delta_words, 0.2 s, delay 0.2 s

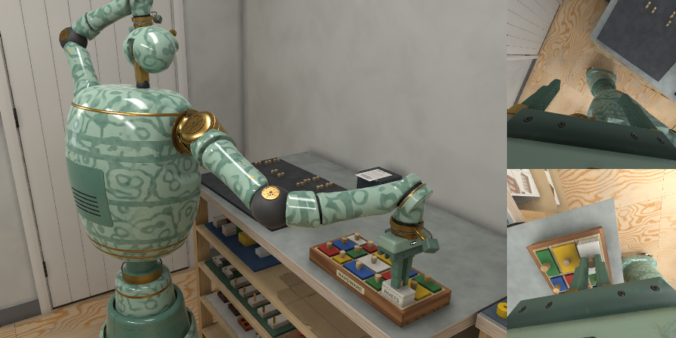R 324 593 881, -1 100 -2, -87 -2 -50, 14. L -364 195 1622, 6 100 7, 78 0 -63, 110. Base. Camera 680, 0 34 94, 100 1 0

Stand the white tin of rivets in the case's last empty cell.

R down 11 close 14 L right 0 B500500500
